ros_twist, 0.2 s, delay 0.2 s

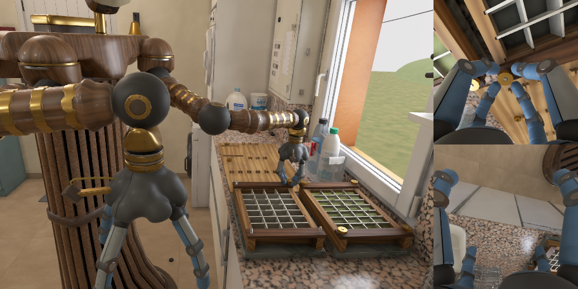R 615 -469 323, 0 0 -100, 0 100 0, 195, tips 0 -110 179, 109 0 179, 0 109 179, -109 0 179. L 689 388 112, 0 0 -100, -58 -81 0, 35, tips 0 27 179, 28 0 179, 0 -27 179, -27 0 179. Base. Camera 895 -788 697, -41 84 -35, 89 45 4

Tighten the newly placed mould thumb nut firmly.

right_twist: {linear: {x: 0.000, y: 0.000, z: 0.000}, angular: {x: 0.00, y: 0.00, z: 0.00}}
right_gripper: {position: 0.195}
right_thumb: {thumb_x: 0.000, thumb_y: 0.000, thumb_z: 0.000}
right_index: {index_x: 0.000, index_y: 0.000, index_z: 0.000}
right_middle: {middle_x: 0.000, middle_y: 0.000, middle_z: 0.000}
right_ring: {ring_x: 0.000, ring_y: 0.000, ring_z: 0.000}
left_twist: {linear: {x: 0.000, y: 0.000, z: -0.005}, angular: {x: 0.00, y: 0.00, z: 1.78}}
left_gripper: {position: 0.035}
left_thumb: {thumb_x: 0.000, thumb_y: 0.000, thumb_z: 0.000}
left_index: {index_x: 0.000, index_y: 0.000, index_z: 0.000}
left_middle: {middle_x: 0.000, middle_y: 0.000, middle_z: 0.000}
left_ring: {ring_x: 0.000, ring_y: 0.000, ring_z: 0.000}
cmd_vel: {linear: {x: 0.000, y: 0.000}, angular: {z: 0.00}}
